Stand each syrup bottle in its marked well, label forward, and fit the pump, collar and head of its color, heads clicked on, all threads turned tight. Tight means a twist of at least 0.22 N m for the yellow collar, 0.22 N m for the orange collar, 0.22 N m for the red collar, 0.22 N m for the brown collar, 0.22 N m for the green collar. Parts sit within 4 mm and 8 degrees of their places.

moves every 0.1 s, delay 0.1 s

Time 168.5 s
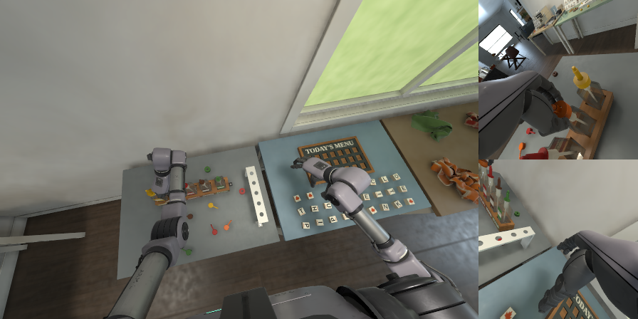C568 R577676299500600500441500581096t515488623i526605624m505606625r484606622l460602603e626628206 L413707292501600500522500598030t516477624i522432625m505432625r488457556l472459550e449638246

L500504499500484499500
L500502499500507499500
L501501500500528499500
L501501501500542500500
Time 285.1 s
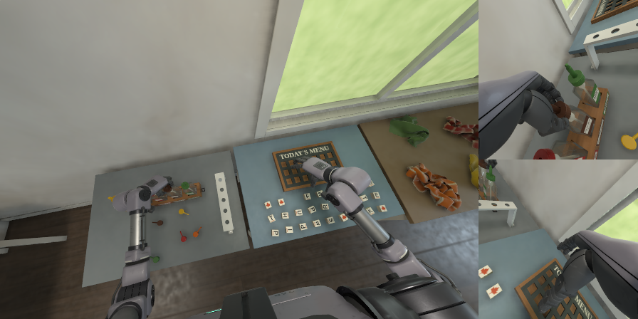C568 R571675302500600500440500580096t515488623i526605624m505606625r484606622l460602603e621627209 L408708293498600501433500426030t515477624i522433626m505432625r488457556l472460551e420647203

L500501499500563499500
L499501499499563499500
L499502499499562499500
L499501500499563500500
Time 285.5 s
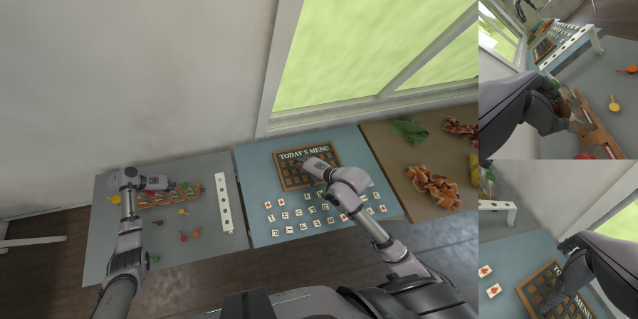C568 R571674302500600500440500580096t515488623i526605624m505606625r484606622l460602603e621627209 L407708293500600502400500504030t515477624i522433626m505432625r488457556l472460551e419640229

L500501500499562500500
L500501500499557501500
L500501500499548501500
L501501500499530501500
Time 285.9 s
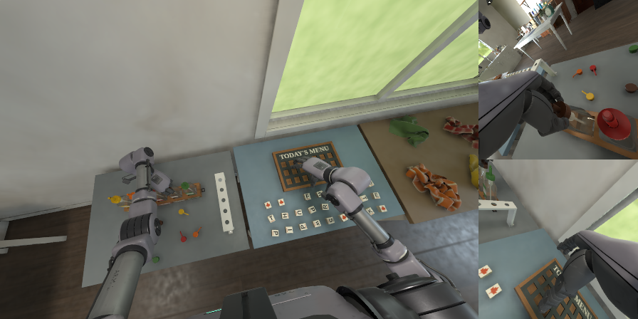C568 R571674302500600500440500580096t515488623i526605624m505606625r484606622l460602603e621627209 L407708293502600501432500573030t515477624i522433626m505432625r488457556l472460551e428632249

L501500500499513500500
hold
hold
L500501500500499501500t502483496i499509498m500508497
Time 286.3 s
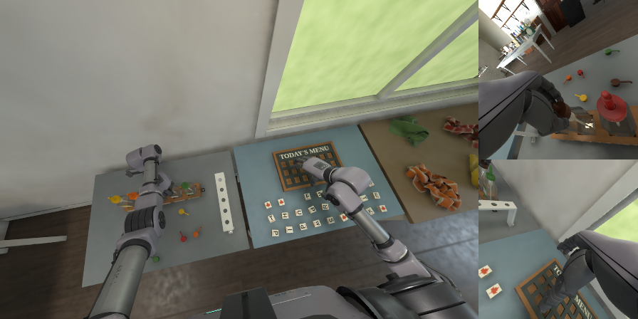C568 R571674302500600500440500580096t515488623i526605624m505606625r484606622l460602603e621627209 L407708293502600500440501580030t515477624i522433626m505432625r488457556l472460551e430631251

L500501500500498501500t501494499i500503499m500503499
L500501500500494500500t500501500i500499500m500499500
L501501500500486500500
L501501500500469501500i500499500m500499500
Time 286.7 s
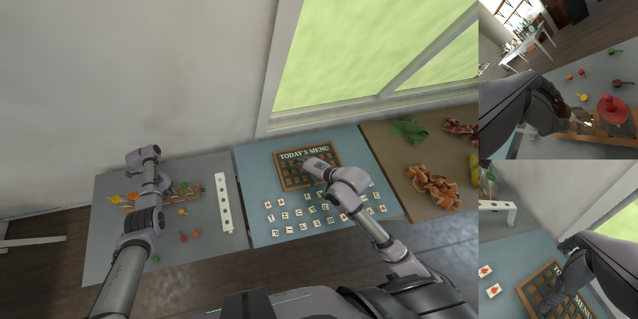C568 R571674302500600500440500580096t515488623i526605624m505606625r484606622l460602603e621627209 L407708293501600500433501574033t515479624i522431626m505431625r488457556l472460551e429631250

L500501500500452501500t500501500m500499500
L499500500500443501500t500502500i500498500m500497500
L499499501500440500500t500505500i501493500m500495500r500501503l500501502
L500499501500441500500t500503500i501494500m500495500r500501505l501502505
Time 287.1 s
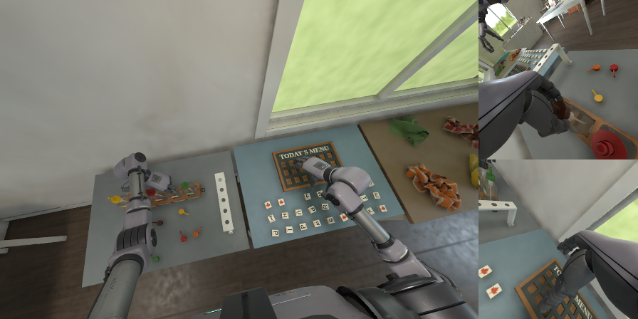C568 R571674302500600500440500580096t515488623i526605624m505606625r484606622l460602603e621627210 L407708293499600500400499509039t515481624i523427626m505428625r488457556l472460551e421639232

L500499500501441499500t500501500m500497500r500501505l501502505
L500500499501440499500t500499500i500500499r500501505l500501505
L501500499501440499500i500501500r500501505l500500504
L501500500501441500500t500499500r500501504
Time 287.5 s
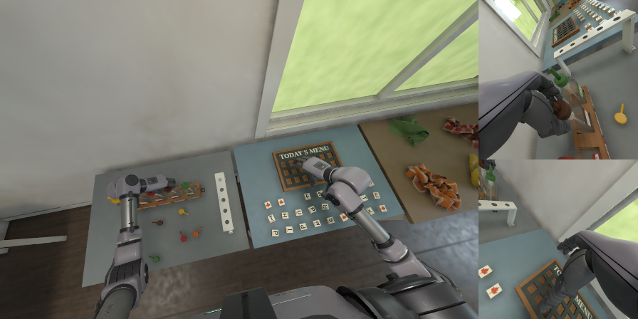C568 R571674302500600500440500580096t515488623i526605624m505606625r484606622l460602603e621627210 L407708293500600498426498432043t515482624i523425625m505425625r489459563l473462558e419646207

L501500501501441500500
L500500500501440501500r500501501l500500501
L500500500501440501500
L500499500501442501500
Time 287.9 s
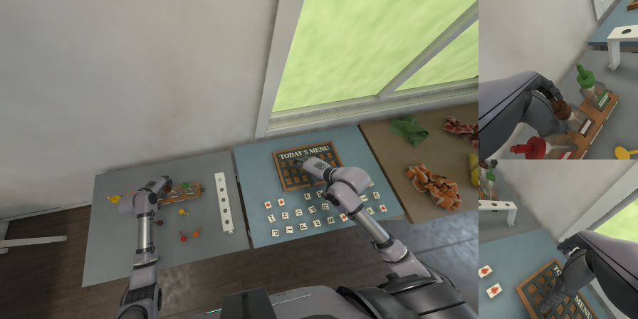C568 R571674302500600500440500580096t515488623i526605624m505606625r484606622l460602603e621627209 L407708293501600498500498400042t515482624i523425626m505425625r489460566l473462559e434651195

L500499501501440502500
L500500501500441502500
L501500501500440502500
L500500501500440502500
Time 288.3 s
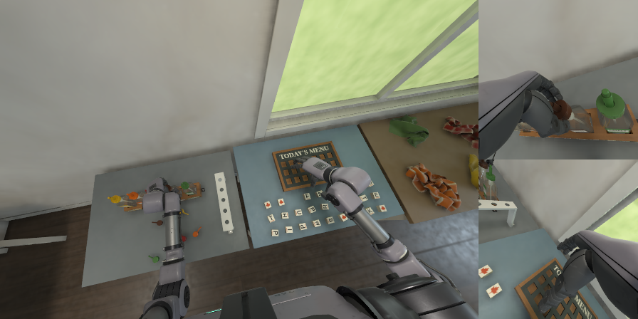C568 R571674302500600500440500580096t515488623i526605624m505606625r484606622l460602603e621627209 L407708293502600500574498433042t515482624i523425626m505425625r489460566l473462560e452653200

L500499501500441502500
L500499501499441501500
L500499501499440501500
L500499501499440501500
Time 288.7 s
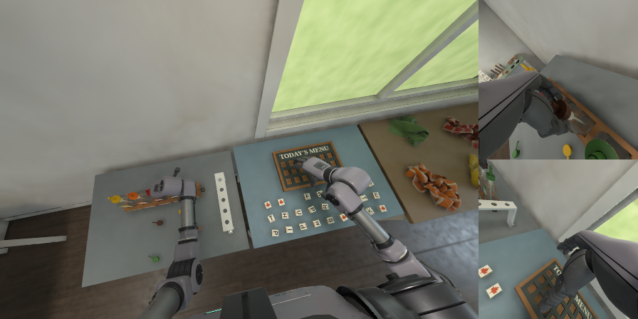C568 R571674302500600500440500580096t515488623i526605624m505606625r484606622l460602603e621627209 L407708293502600501599498510042t515482624i523425626m505425625r489460566l473462560e457650218

L500499500499441501500
L499498500498447500500
L499498500498455500500
L499498500499472500500
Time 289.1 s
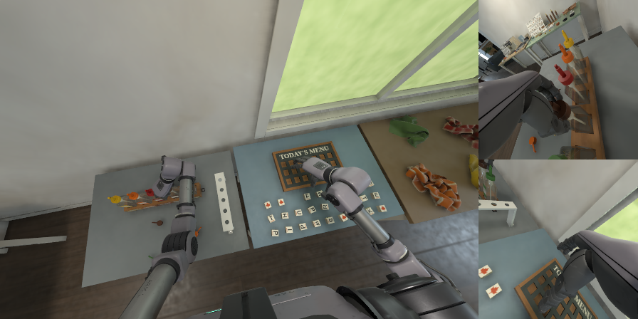C568 R571674302500600500440500580096t515488623i526605624m505606625r484606622l460602603e621627209 L407708293500600501566499575042t515482624i523425626m505425625r489460566l473462560e451643237

L500499500499489500500
L501500499
hold
Lt500498500i500503500m500502500
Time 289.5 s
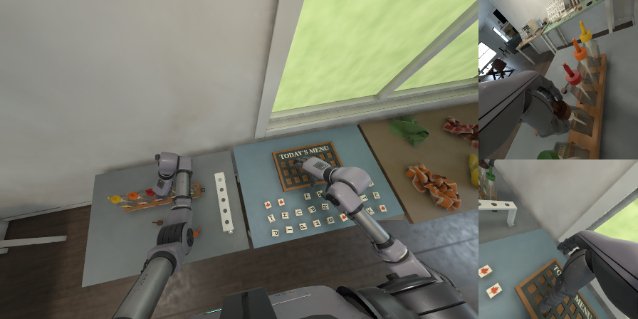C568 R571674302500600500440500580096t515488623i526605624m505606625r484606622l460602603e621627209 L407708293500600501558500582042t515482624i523425626m505425625r489460566l473462560e450642240

L500500500500501500500t500495500i499506500m500505500
L501500500500502500500i499506500m500505500
L501500500500502500500t500495500i499506500m500505500
L500500500500503500500t500501500i500502500m500505500
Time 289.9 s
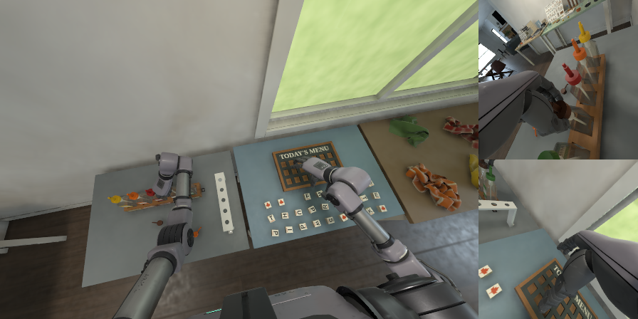C568 R571674302500600500440500580096t515488623i526605624m505606625r484606622l460602603e621627209 L407708293500600500560500580034t515478625i523430626m505430625r489460566l473462560e450642239

L500500500500504500500i500501499m500502500
L501500500500506500500t501490498i499507498m500503499r500500499l500500499
L501500500500511500500t502478495i499511497m500506497r500500497l500500497
L500500500500519500500m500507497
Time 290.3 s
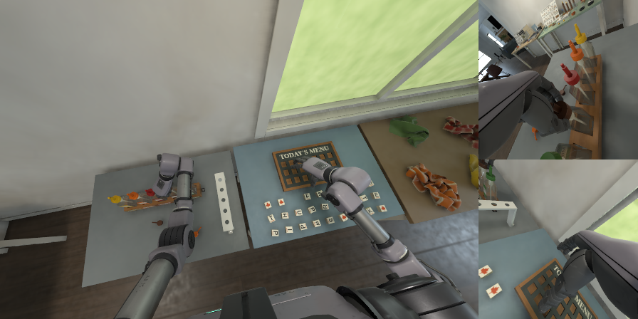C568 R571674302500600500440500580096t515488623i526605624m505606625r484606622l460602603e621627209 L407708293500600500567500574031t515477624i522431625m505432625r489460565l473462558e452643237

L500500500500535500500t501481495i499511497r500500497l500500498
L500501500500550500500t501481495i499512497m500508497r500500497l500500498
L500501499500557500500t501478494i499514497m500509497l500500498
L500501500501559500500t502476493i499515496m500510496r500500497l500500498
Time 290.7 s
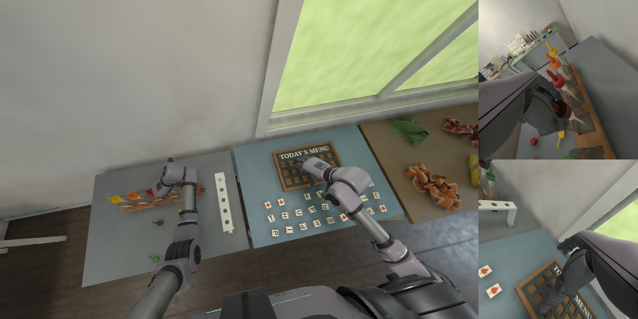C568 R571674302500600500440500580096t515488623i526605624m505606625r484606622l460602603e621627209 L407708293501600500597499522030t515476624i522431625m505432625r489460561l473462555e457649222

L500501500501561500500t502475492i499516496l500499498
L501500499501561500500r500499497l500499498
L501500499501560500500l500499498
L500501500501560500500
